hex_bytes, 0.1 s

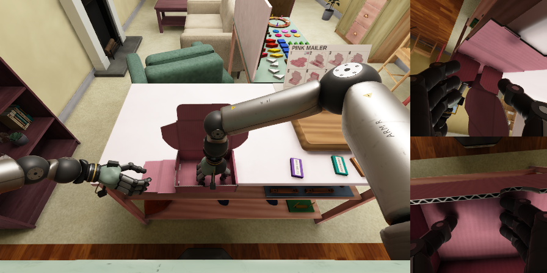R 31 664 312, -1 100 0, -100 -1 -1, 58, tips 0 -39 145, 23 37 147, 0 37 147, -23 37 147. L -228 612 288, 80 58 17, -38 27 88, 52, tips 0 36 145, 23 -33 147, 0 -33 147, -23 -33 146. Base. Head 0 52. Camera 1485, 0 79 62, 100 0 0

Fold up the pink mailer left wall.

80080080080080080080D80080080080080080080080080080080080085E7C97E87F97C872BB148008AF83280079F81880079481880079F818800800800800800
